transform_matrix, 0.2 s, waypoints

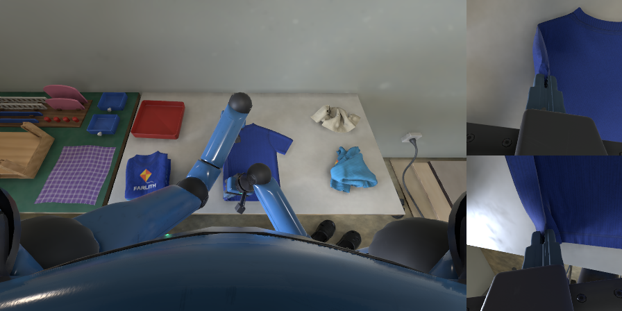R 315 24 40, 0 45 -89, -1 -89 -45, 4. L 582 25 101, 23 20 -95, -3 -98 -22, 2. Base. Camera 94 0 784, 47 0 -88, 1 -100 0
right matrix: 1.000 -0.010 -0.002 0.315 -0.008 -0.891 0.454 0.024 -0.006 -0.454 -0.891 0.040; gripper: 0.004
left matrix: 0.972 -0.030 0.231 0.582 -0.078 -0.976 0.203 0.025 0.219 -0.215 -0.952 0.101; gripper: 0.002
base: 0.000 0.000 0.000

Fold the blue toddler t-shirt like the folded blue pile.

right matrix: 1.000 -0.010 -0.001 0.315 -0.008 -0.848 0.530 0.015 -0.007 -0.530 -0.848 0.039; gripper: 0.000
left matrix: 0.964 0.001 0.267 0.581 -0.066 -0.968 0.243 -0.004 0.258 -0.251 -0.933 0.098; gripper: 0.000
